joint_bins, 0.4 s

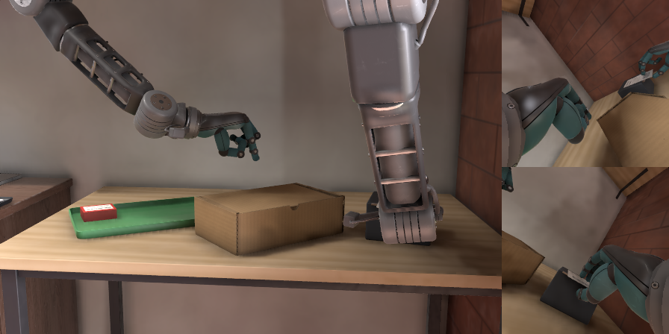R joints -28 8 -8 67 -10 53 12, 303 -188 858, 74 28 -62, 59 17 79, 23, tips 15 28 125, 23 66 126, 6 66 125, -10 40 66. L joints -1 51 -77 101 79 43 -49, 280 119 927, 52 -32 -79, -65 46 -61, 0, tips 21 -44 80, 18 -47 124, 6 -44 74, -10 -40 66. Torso joints 617. Base. Camera -621 -518 1095, 80 57 -17, 58 -81 0

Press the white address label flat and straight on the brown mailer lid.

127 128 128 129 128 127 128 16 128 136 128 128 120 128 128 120 128 128 128 128 128 128 128 128 128 128 128 0 128 128 128 128 128 128 128 128 128 128 128 128 128 128 128 128
